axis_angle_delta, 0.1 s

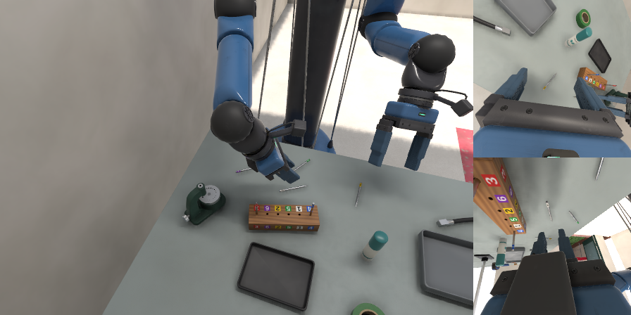R 546 114 79, -33 45 -83, -81 -59 1, 26. L 462 320 115, 61 3 -79, 51 -77 37, 94. Camera 946 198 610, -56 -31 -76, -42 91 -6

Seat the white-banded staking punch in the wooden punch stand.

right position: 0.0 0.0 -1.8; rotation: 0.82 -0.34 -0.46 0.1
left position: 0.0 0.0 0.0; rotation: -0.32 0.89 -0.34 0.1
